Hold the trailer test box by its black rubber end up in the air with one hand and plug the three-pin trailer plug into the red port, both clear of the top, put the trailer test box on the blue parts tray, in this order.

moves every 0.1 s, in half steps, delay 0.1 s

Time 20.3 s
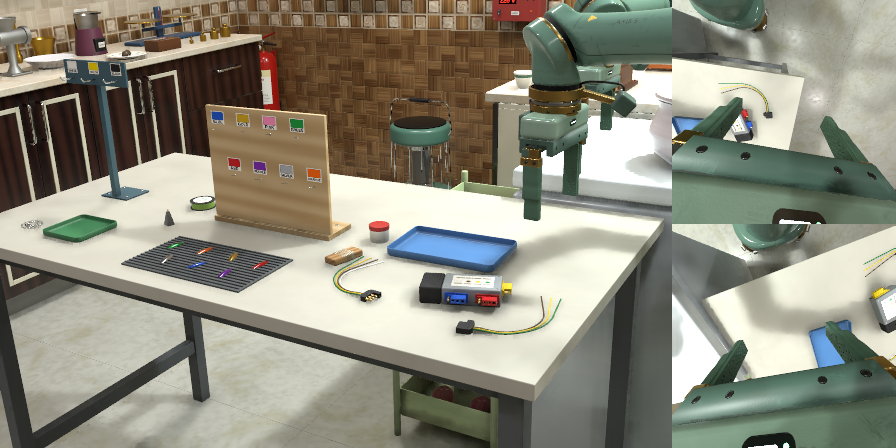C519 R614594619500600500439501421110e670545665 L570590515500600500438500422110e621532464

hold
R500506500 L500506500
R499522502e496514505 L499520502e493524501
R499538502e492530507 L499538502e482560492
R497550503498500499500e490540513 L495548502498500499500e481572489
R497546501e490540513 L492550503e487550505
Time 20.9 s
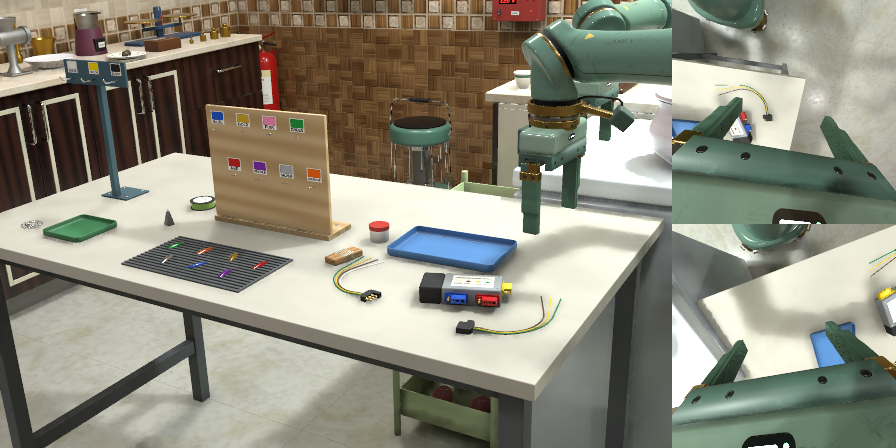C519 R614600620501600500439501421110e669548666 L570596516500600499438500422110e619538463

R503542499e488538512 L490550507497500497500e486534516
R503536497e489536510 L491548509495500496500e482532520
R503532499e490534508 L490546508495500496500e482534520
R503520497502500501500e492526507 L492532507e491532516
L497512503e498516508
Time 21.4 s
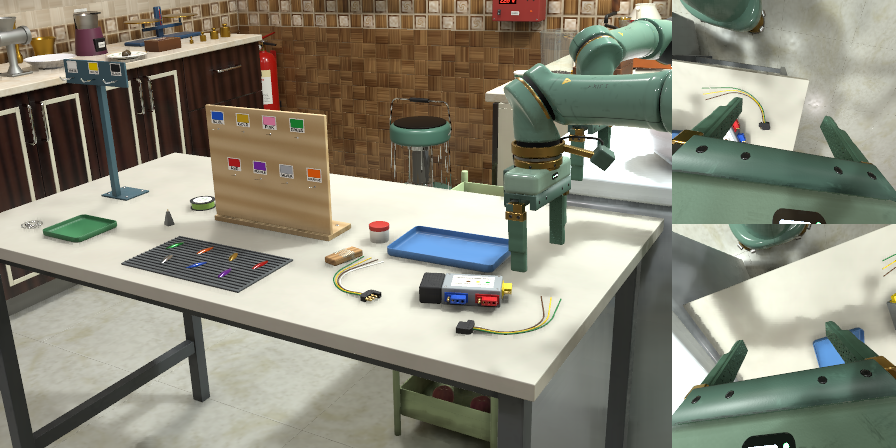C519 R614611620501600500439500421110e666559669 L567610518504600496438499421110e614550466

L501500498500500500500
hold
hold
R500500500
R500498500500504500500 L500502504500500500472
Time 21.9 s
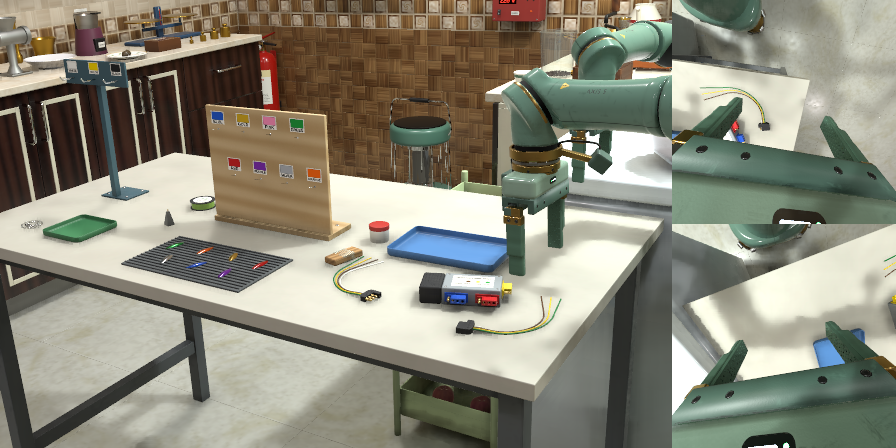C519 R614612619500600500439501421110e666560669 L567610518504600496438499421110e614552467

R498498499500512500500 L494504517501496503500
R493498501500524500500 L484510535502492505500
R490498502500536500500 L474516552504490506500
R488496501500544500500 L468518565505486509500
R486496502500548500500 L465520572506484511500
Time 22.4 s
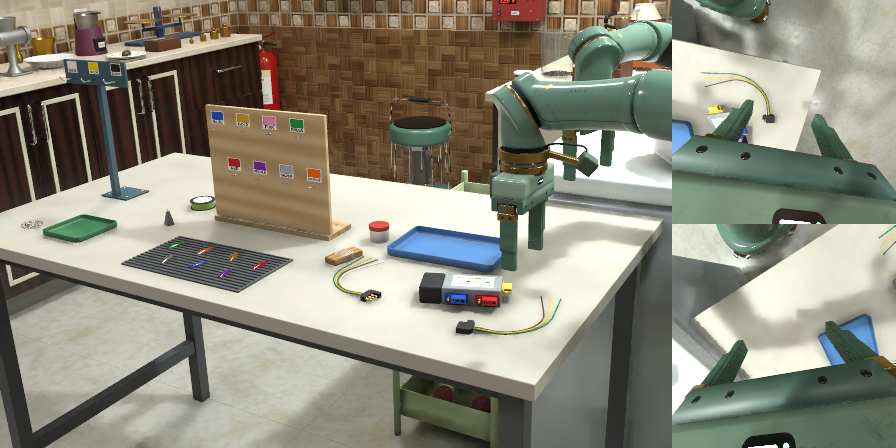C519 R612611620500600501423501436110e665560669 L562613527500600498443498418082e608551471

R486496502500548500500 L463522576508484512500
R487496500500548500500 L461522575508484512500e448500542
R487494500500550500500 L461522575508484512500e442510540
R486494502499550502500 L461522577508484512500e447504548
R486496502499548502500 L462520577508484512500e450504552
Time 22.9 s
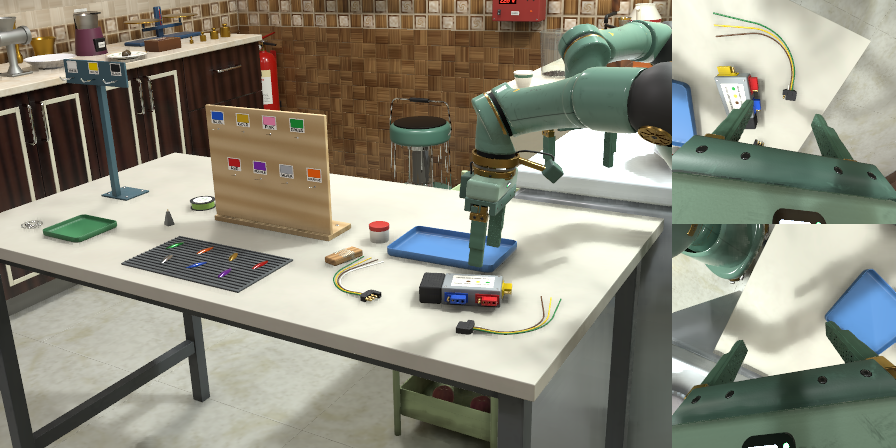C519 R608610620501600500402501478110e663560667 L552620547490600502456497410082e594549483

R488496501500548500500 L462520577508484512500e452510553
R487496500500548500500 L461522575508484512500e451518550
R487496500500548500500 L461522575508482512500e450524552
R486494502500548500500 L465524572508484512500e455524550
R488494503500546500500 L472536557507488510500e462526544
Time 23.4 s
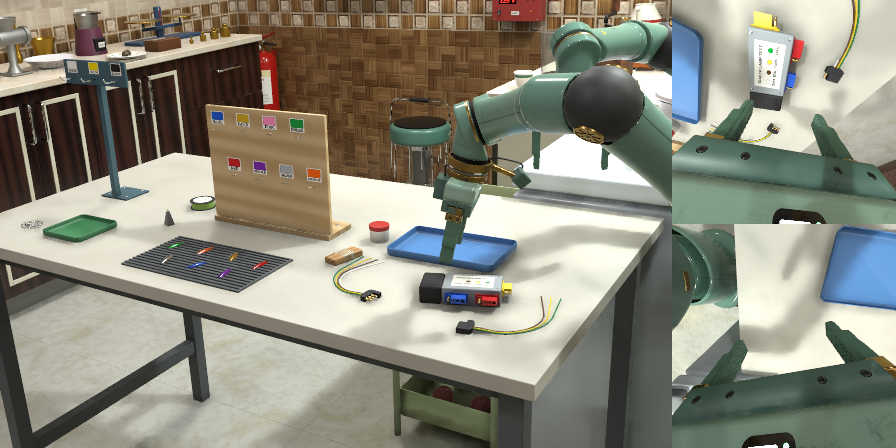C519 R604609621501600500403501524110e661560665 L542626568480598504471498404082e580552499

R488496501500544500500 L480544539506492507500e466532531
R489498499500536500500 L489544519e471536511
R494496499499524502500 L498534505503498503500e482524501
R498498499499512502500 L500518500
hold
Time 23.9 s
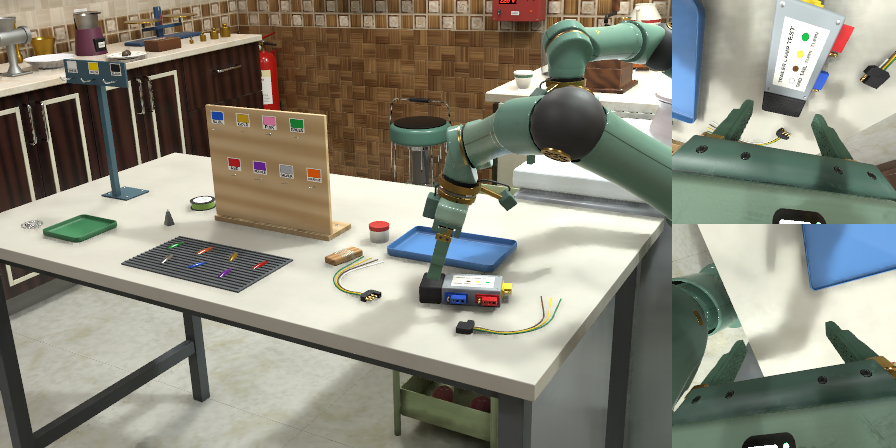C519 R601608621500600500416500554110e660561663 L538636575475597506476500403082e572559506

hold
L501498498
R503498499
hold
hold
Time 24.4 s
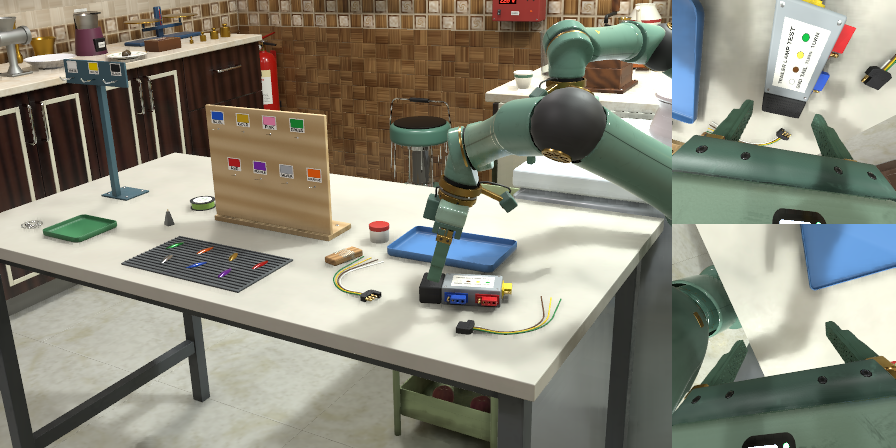C519 R601608621500600500416500555110e660561664 L538636575475597506476500403082e572559506

hold
R503498499
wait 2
L499514502
L497530501500502500500
L497540501
L500542500
L500534500
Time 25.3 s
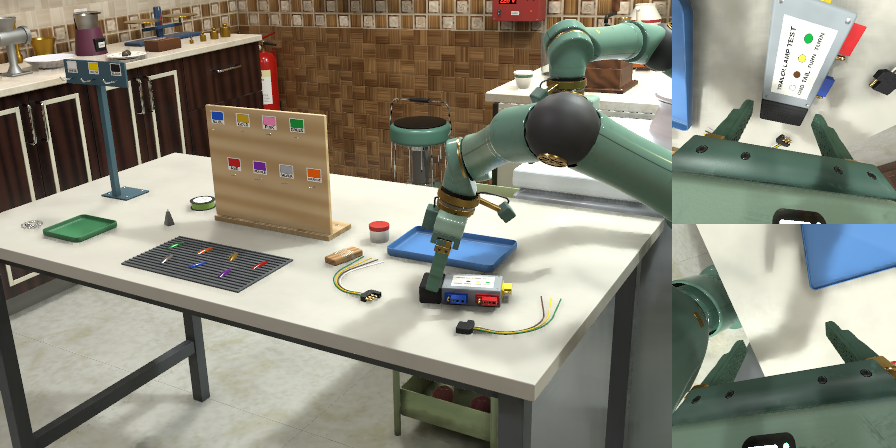C519 R601608621500600500416500555110e660561664 L538642575475597506476500403082e570561508

L500522500
hold
L503502499
hold
hold
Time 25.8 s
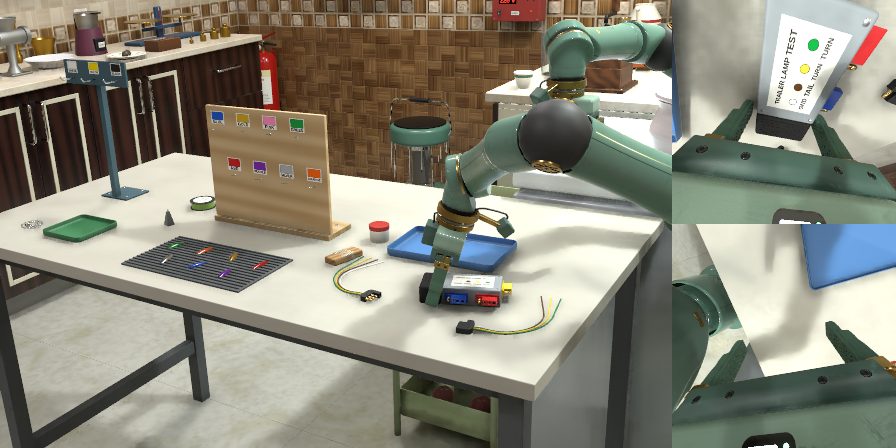C519 R601608621500600500416500555110e660561664 L537648576475597506476500403082e568563509

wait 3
L502496501
hold
hold
L501498498
hold
L501498498500500500460
L502498501500500500460
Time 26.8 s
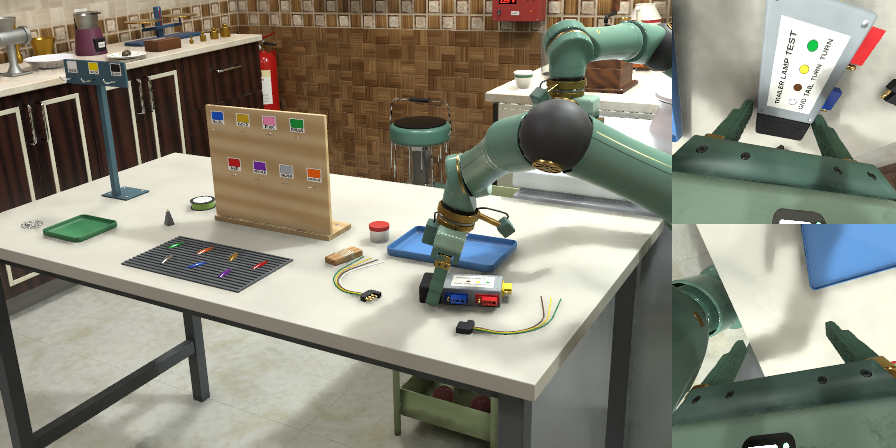C519 R601608621500600500416500555110e660561664 L538647575475597506476500403082e569563509

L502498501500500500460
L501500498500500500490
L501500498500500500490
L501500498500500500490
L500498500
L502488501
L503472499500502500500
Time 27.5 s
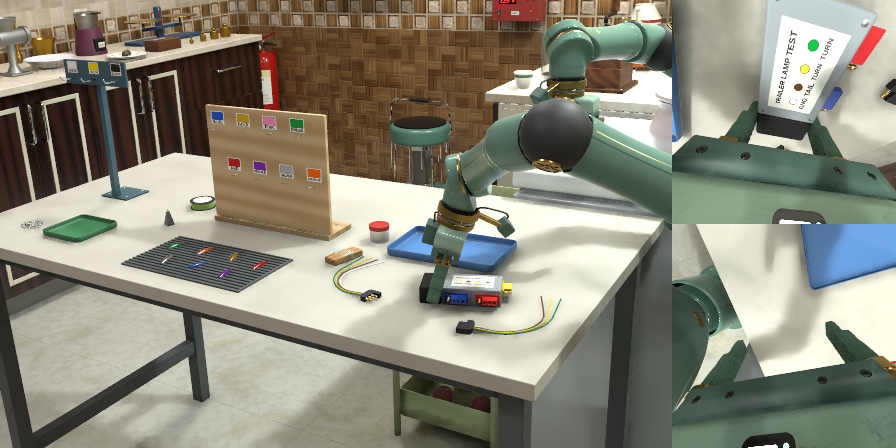C519 R601608621500600500416500555110e660561664 L537647576475597506476500403064e569563509

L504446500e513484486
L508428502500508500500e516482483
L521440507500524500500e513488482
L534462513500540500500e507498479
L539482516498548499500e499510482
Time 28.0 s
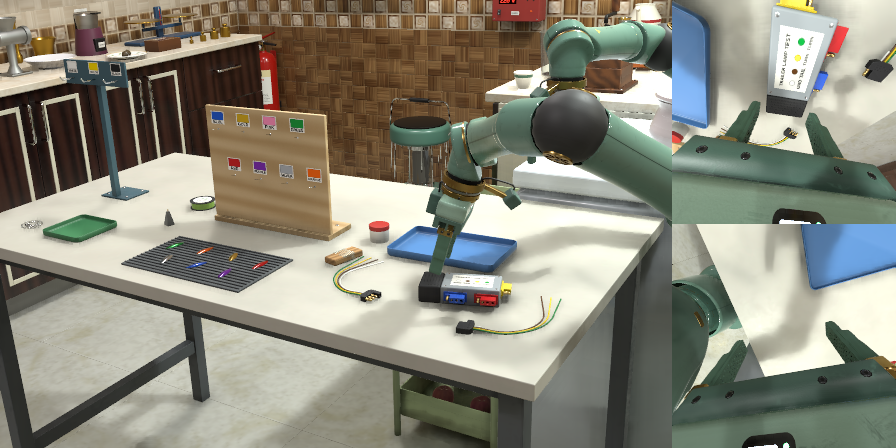C519 R601608621500600500416500555110e660561664 L541634577476597510463500407065e572560505

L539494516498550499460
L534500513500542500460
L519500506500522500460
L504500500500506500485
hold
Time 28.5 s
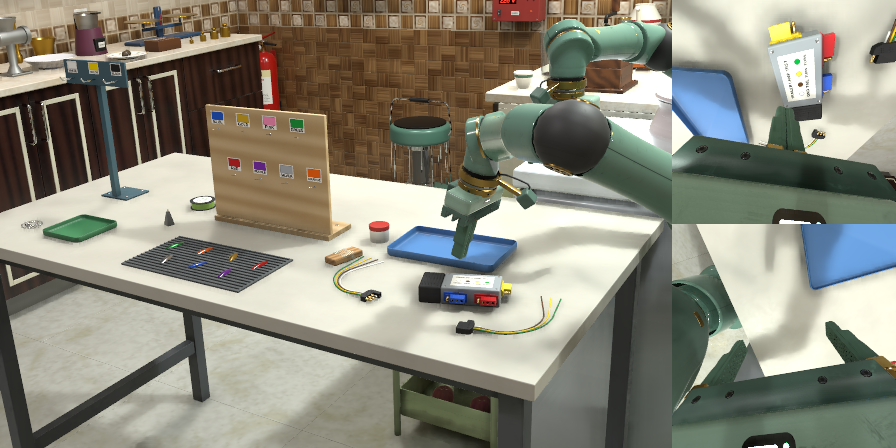C519 R601608621500600500416500555110e660561664 L548632580480597516434499425000e571562501

L500498500500500500540
L496500498500494500540
L491502496500486500540
L481506494500478500540
L476508491502470501535
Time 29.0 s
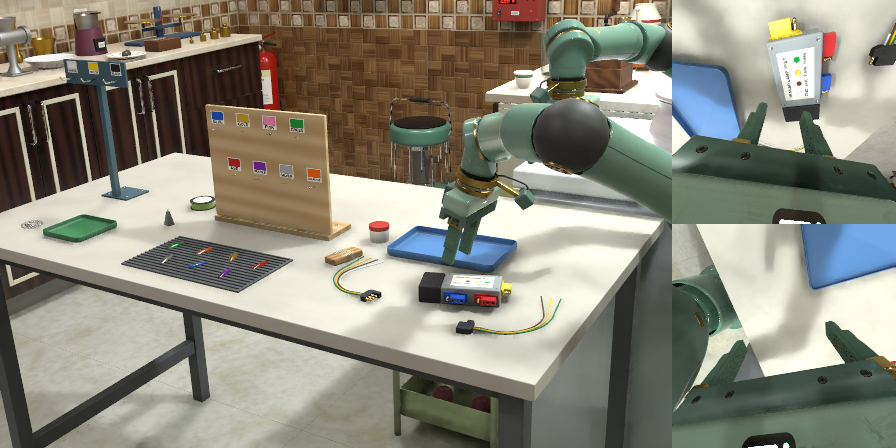C519 R601608621500600500416500555110e660561664 L546633579479597515439499420062e571562502

L472510489502466501500
L472508489500466500500
L476508491500470500500
L481506494500476500500
L487514494500486500500
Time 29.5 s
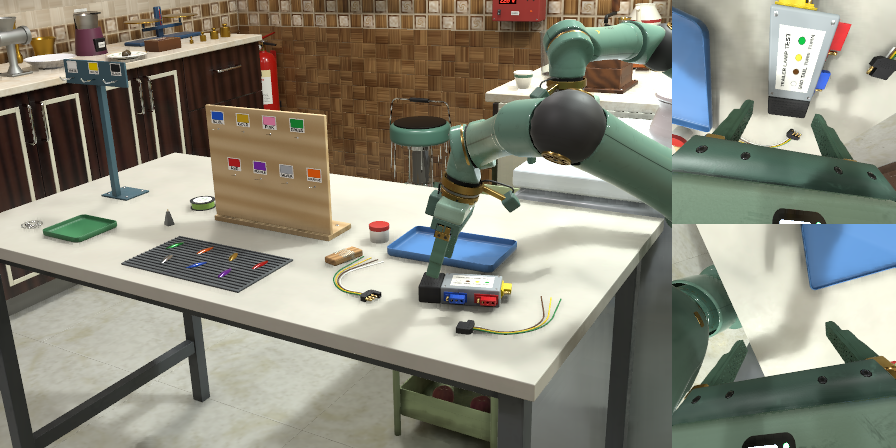C519 R601608621500600500416500555110e660561664 L539636577476597509465500406082e571560506

L495526498502494501500
L500536500e488520503
L503542499e486522507
L501538498500500500500e489516504
L501526498e492512503
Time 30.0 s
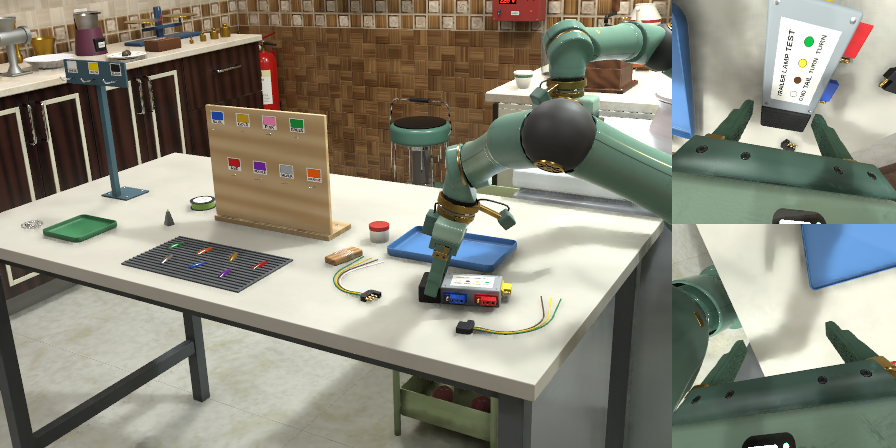C519 R601608621500600500416500555110e660561664 L538645576476597508470500405082e569563508

L503514499
hold
hold
L500498500500500500460
L500498500500500500460
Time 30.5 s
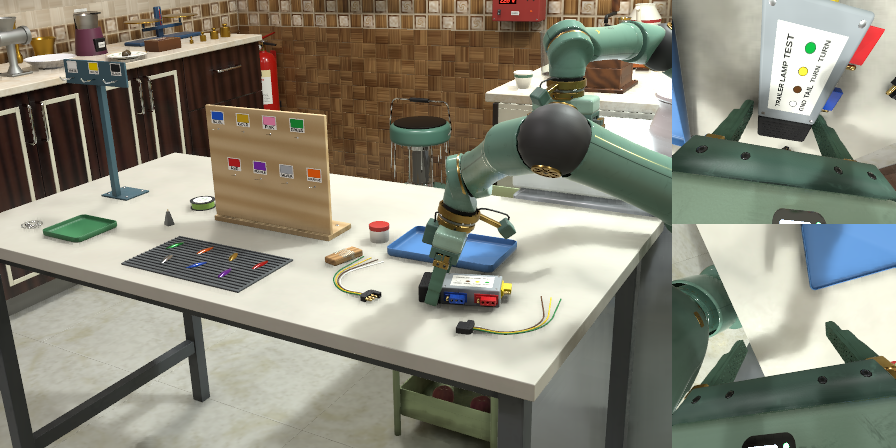C519 R601608621500600500416500555110e660561664 L538648576476597508470500405082e568565508

L500498500500500500460
L503498499500500500490
L503498499500500500490
L501498498500500500490
L500498500
L500492500
L502480501
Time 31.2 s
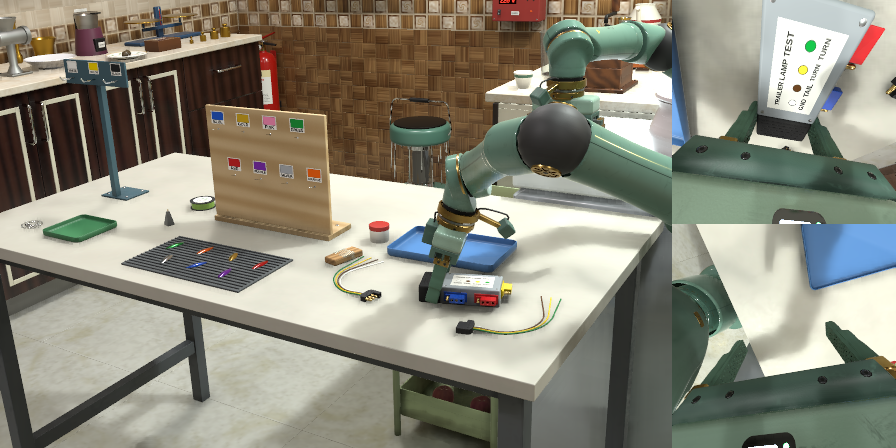C519 R601608621500600500416500555110e660561664 L538648576476597508470500405064e568564508

L504458500500502500500
L504436500
L514434504500514500500
L528450511500534500500
L538470513500546500500
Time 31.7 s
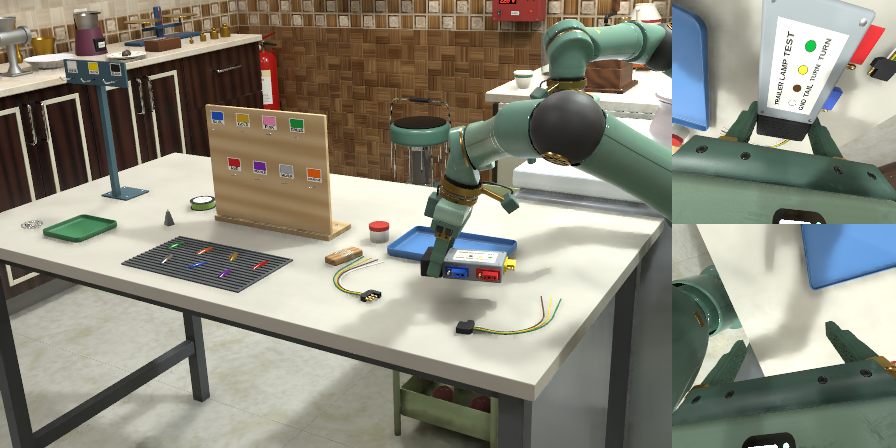C519 R601608621500600500416500555110e660561664 L540635577476596510462500408064e571560506

L542488515500548500500e496518480
L542496515500548500500
L540498514498548499500
L540498514499550497500
L543498513501550498500
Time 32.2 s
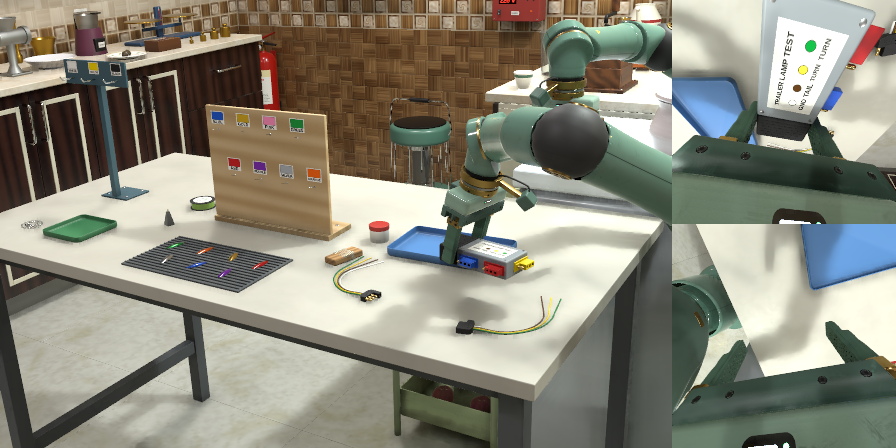C519 R601608621500600500416500555110e660561664 L551633581483597519424499435064e571563501

L543498513500548500500
L543498513500548500500
L543498513500548500500e491518500
L543498513500548500500
L543498513498548499500
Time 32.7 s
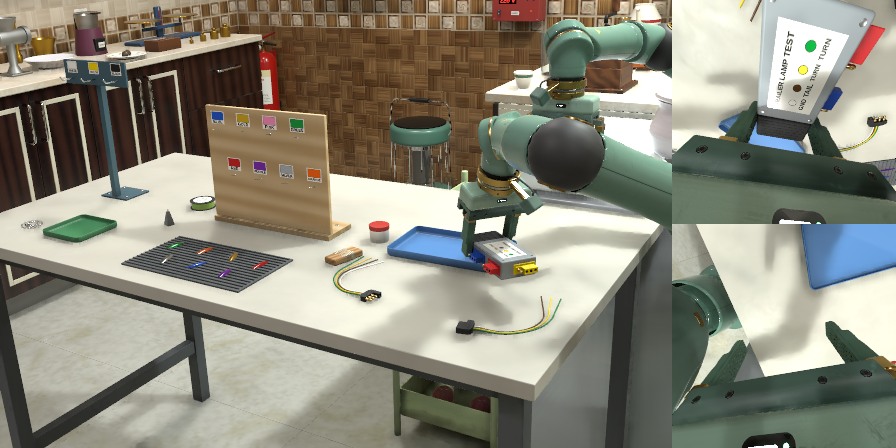C519 R601608621500600500416500555110e660561664 L562633585493597525403499476064e569567499

L543498513498550499500
L543498511500550500500
L542498510501548498500
L542498510501548498500
L542498510500548500500e490512517
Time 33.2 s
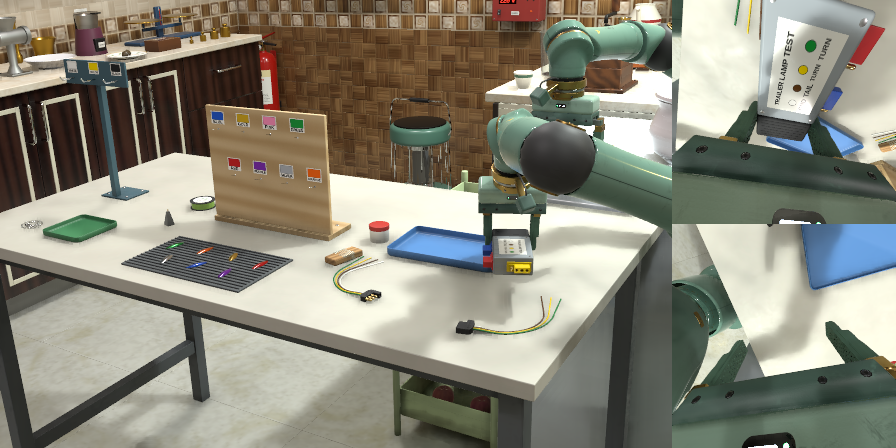C519 R601608621500600500416500555110e660561664 L573633588506597525403500523064e568569502

L540514509500546500500
L534540507500540500500
L524556505500526500500
L511556501499510502500
L503544499499502502500
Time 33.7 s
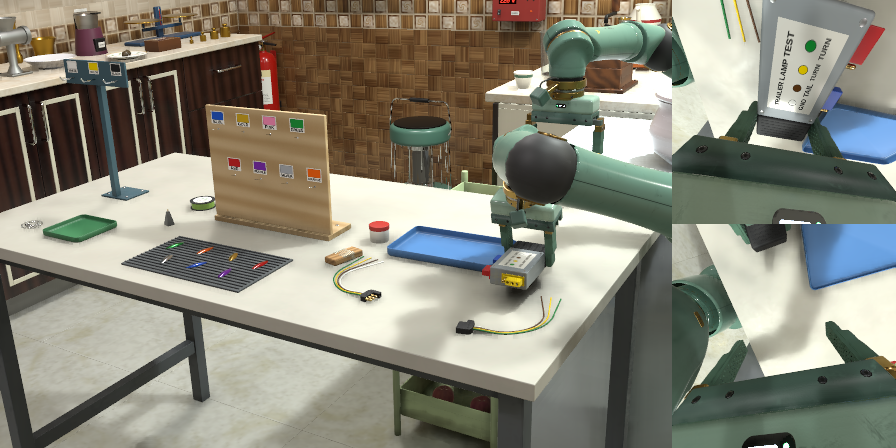C519 R601608621500600500416500555110e660561664 L582642590514597522416500555064e564574507

L501528498
L501514498
hold
hold
R500498500500500500472 L500502500500500500518
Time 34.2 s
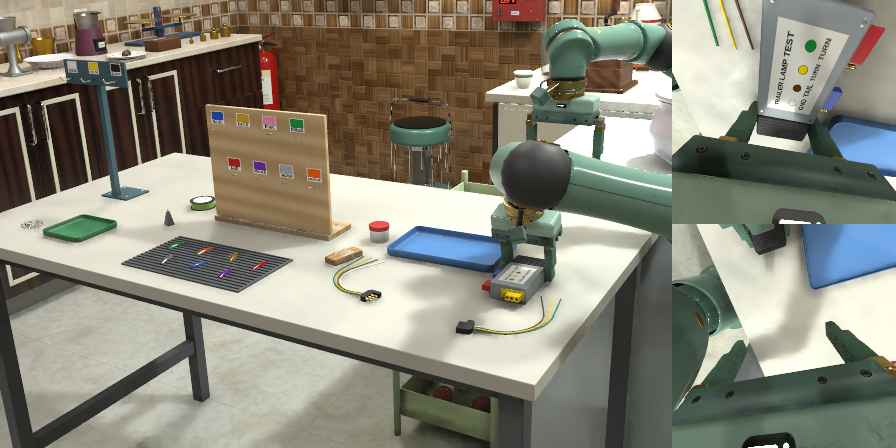C519 R601608621500600500416500555110e660561664 L582648590514597522416500555064e563576509

hold
hold
L501500498
R503500499
hold
hold
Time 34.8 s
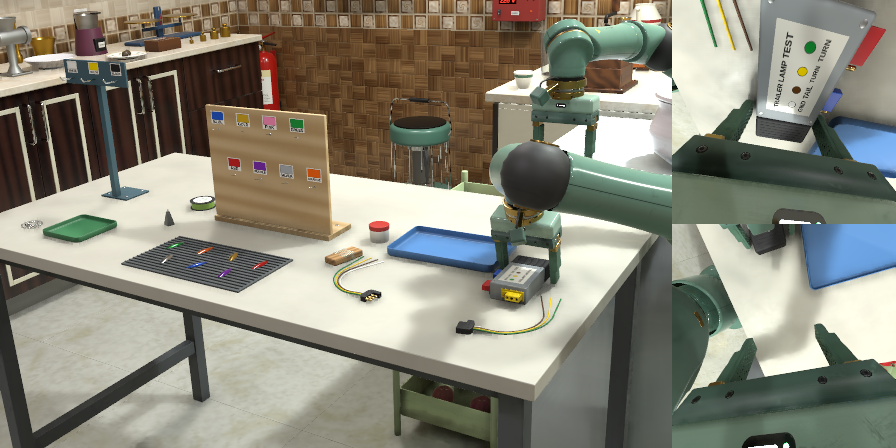C519 R601608621500600500416500555082e660561664 L582648590514597522417500555082e563577509

L502482501
L502460501
L492436498498494499500e510478492
L478416494496488498500e515472487
R497502492497500501500 L455430493494474499500
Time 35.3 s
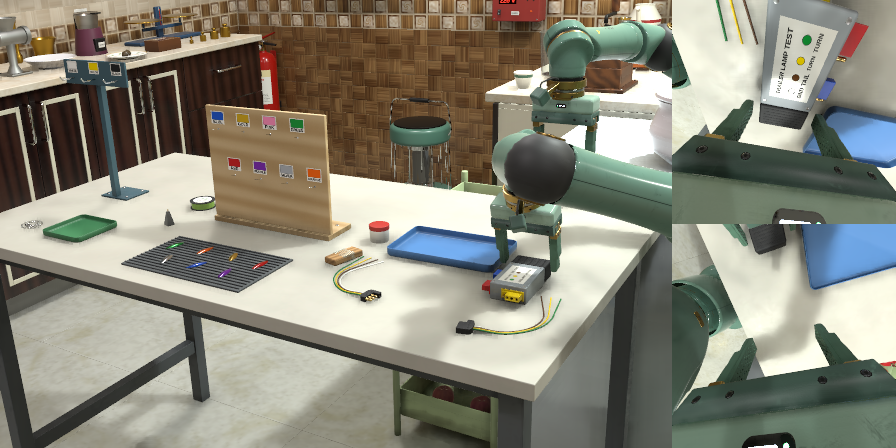C519 R601608621500600500416500555082e660561664 L581640590514597521416500554082e564573508

R490508482494500504500 L428462489489460499500
R484516473490500507500 L412486486487452499500
R477522463488500508500 L408496484487448499500
R472526456484498510500 L409498483487448499500
R468530450483498514500 L409500483487448499500
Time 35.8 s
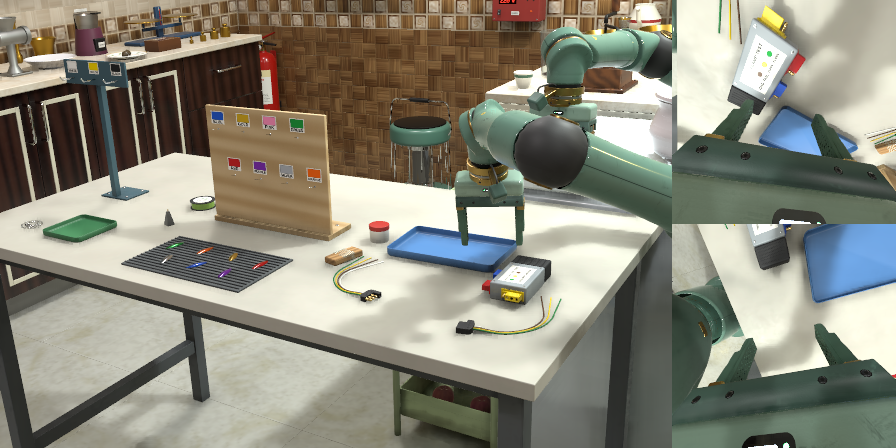C519 R598611615496600493416501555082e657565664 L562630587508598516402505519082e567568507

R467532447481500513500 L408500484487448500500e495498524
R466532445481500513500 L410500485488448501500e495498531
R464532444481498513500 L411500483488448501500e491506535
R466532445480498515500 L409500483487448500500e485524533
R466534445481500513500 L409500483487448499500e479536541
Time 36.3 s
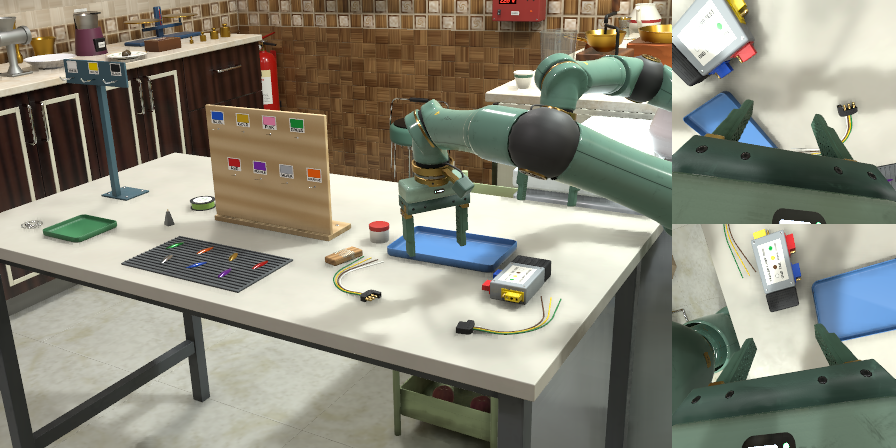C519 R589620601485596476415500553082e650577663 L537630583504600508405506470082e566567514

R467536447481500513500 L411502483487448499500e481540546
R474540460484500510500e490534498 L413506482487450500500e483542556
R486544478490500507500e491546500 L415510483487450500500e484548568
R494540489e494546504 L438524487491462500500e490548555
R497536497 L470546493495482502500
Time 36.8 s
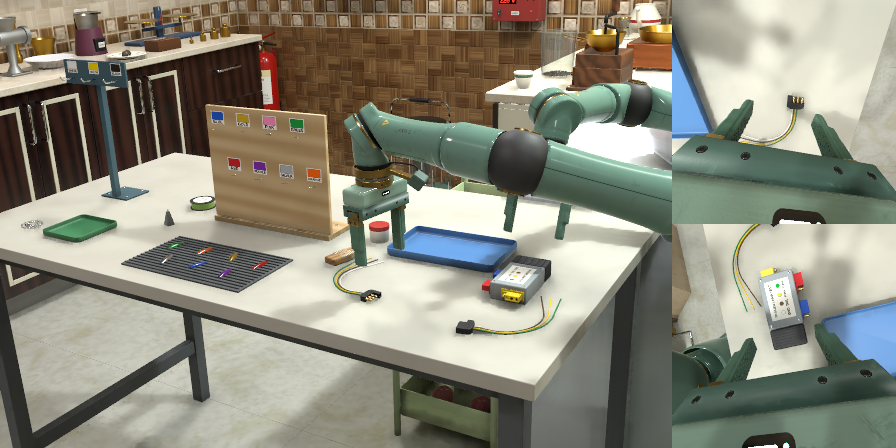C519 R581631589477590462415500553082e645590661 L512631579504600498430502429082e561578529

R501522498499500502500 L493538497
L501516498
hold
L500500500
hold
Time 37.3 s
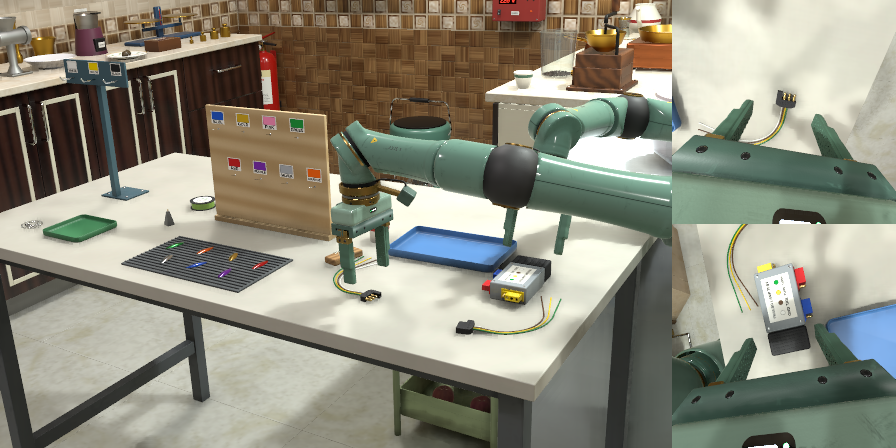C519 R581636589476589461415500553082e645594662 L508638579504600496435499424082e560583531

hold
R500502500 L502500501500498500470
R496514498500498500500 L498512499501496498500
R495530498 L495528498501494498500
R496542498502498501500 L495538498
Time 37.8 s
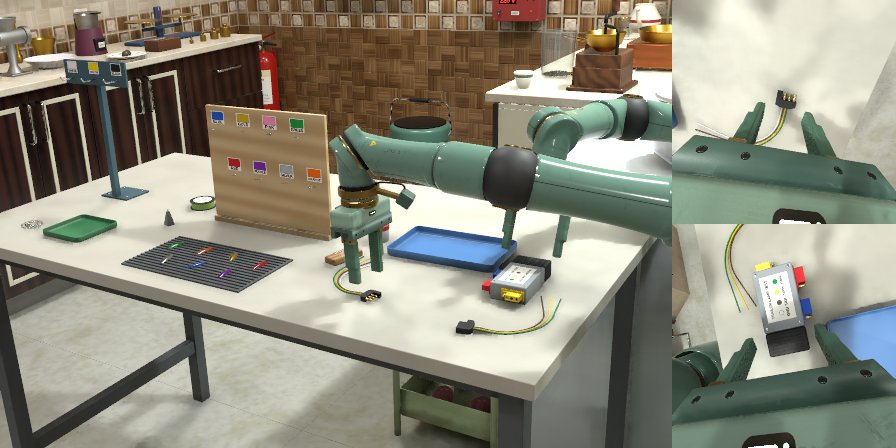C519 R580638589476589461415500552082e644595662 L508640579505600496437500422052e559584532

R498542499 L496540498
R501534498 L498530499
R500524500500500500500 L501520498
R502510501 L502508501
R503502499
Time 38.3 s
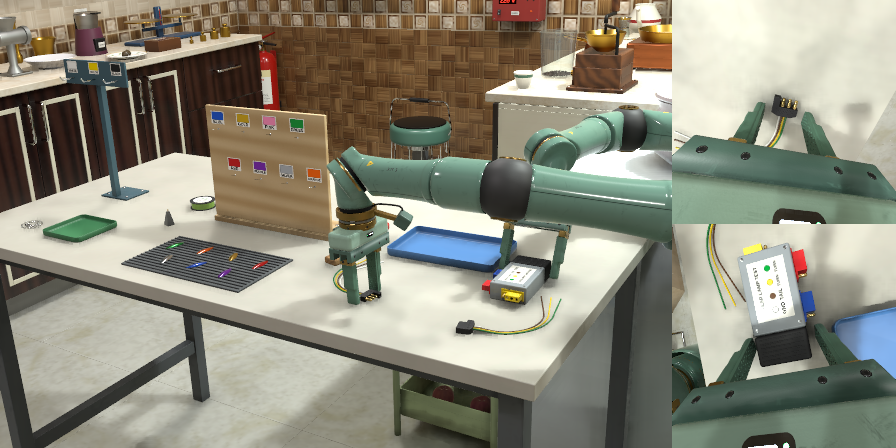C519 R580648588476589461414500552082e644600661 L507649578505600497438500422052e559588532

L501500498
L501500498
hold
L501500498500498500500
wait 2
R500498500500500500460 L501500498500500500460
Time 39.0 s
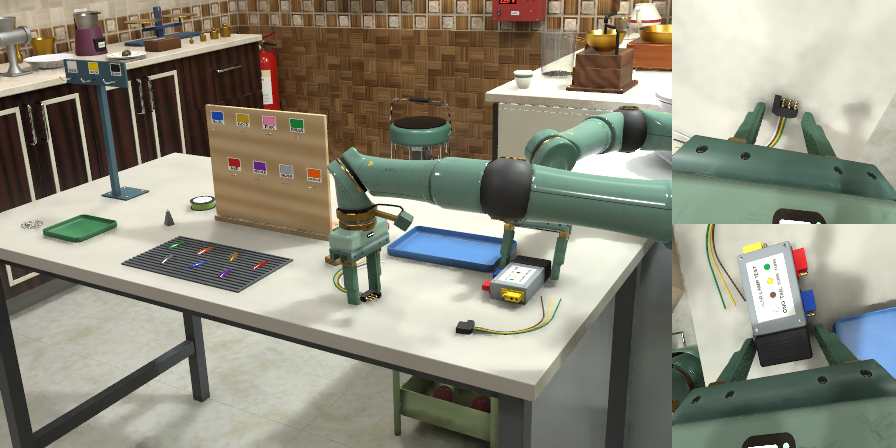C519 R580648588476589461414500552082e644601661 L507649579504600497438500421052e559588532

R500498500500500500460 L501500498500500500460
R501498498500500500460 L503500499500500500460
R503498499500500500490 L502500501500500500490
R503498499500500500490 L502500501500500500490
R500498500500500500490 L502500501500500500490
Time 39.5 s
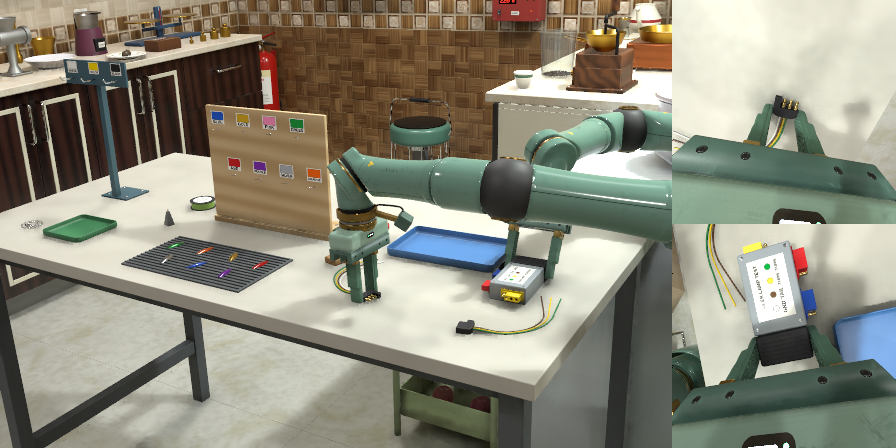C519 R580648588476589461414500552064e644601661 L507649578504600497438500421032e559588532

L502496501
R500490500 L502484501
R503480499 L502464501
R503466499 L504436500
R501456498 L508414502502500501500
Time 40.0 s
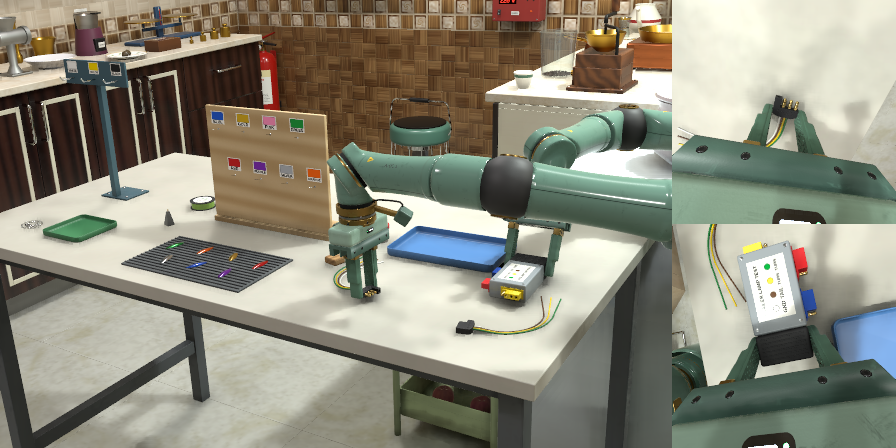C519 R580646588477589462414500552064e644599661 L507645579504600497438500421032e559587532

R500442500 L522404510504502506500
R498432499500502504500 L537406519506504511500
R490426498504506511500 L554410527508506517500e515450452
R481428498506510516500 L563416531511506520500
R472430498508516521500 L566420533512508521500
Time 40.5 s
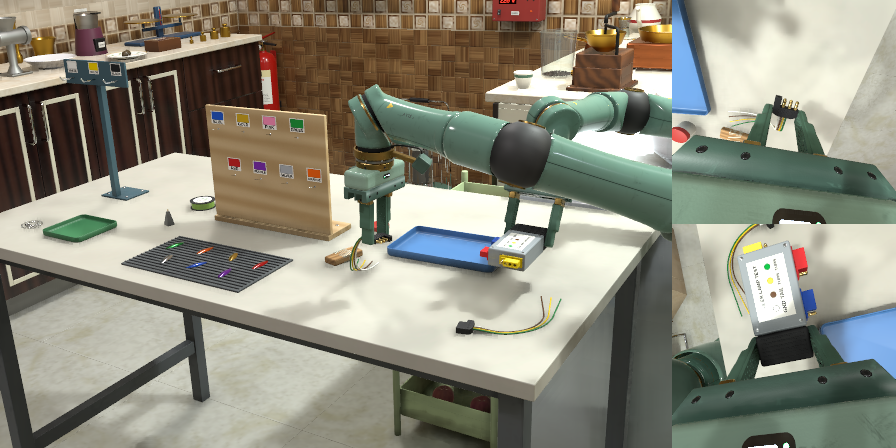C519 R578631589473589463416496554064e644590660 L514621582495600501436498423032e562573526

R468436498508518526500 L568422533511508520500
R469442497510516527500 L567422531511506520500
R472450498509516524500 L568430524510506518500e522466475
R478460499507514519500 L559462501506506511500e515484467
R483470499506508516500 L545494479502502505500e509496460
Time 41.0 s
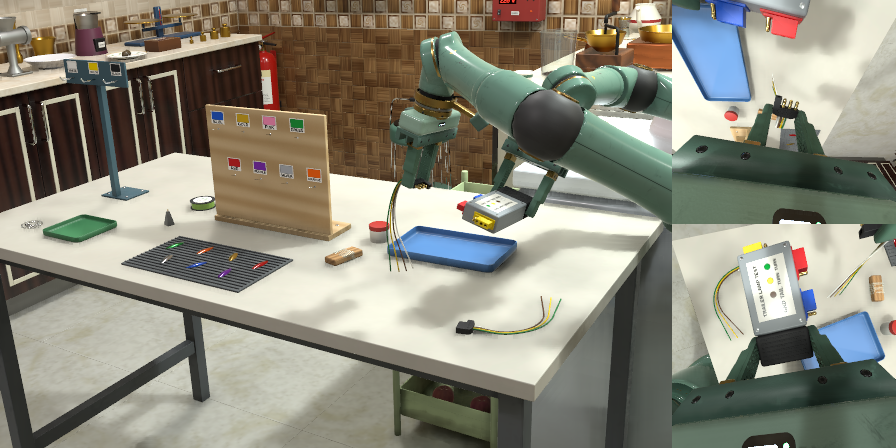C519 R570614588450583477428474564064e645578655 L533601590476596512433492427032e568561516

R490482498 L526506481
R500492500501502503500 L510502493501500498500
hold
hold
R501498498
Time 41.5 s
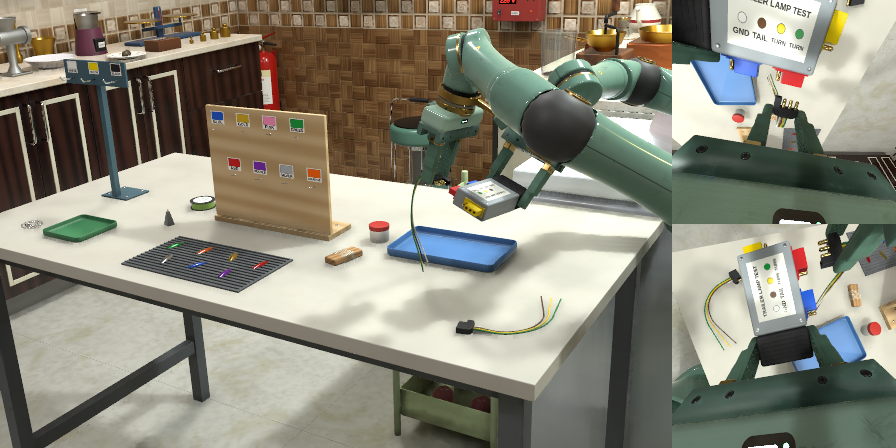C519 R568611588443580482433468567064e645575654 L538600587474596513432491427032e570561511

R501498498499500502500 L503498499
hold
hold
hold
hold
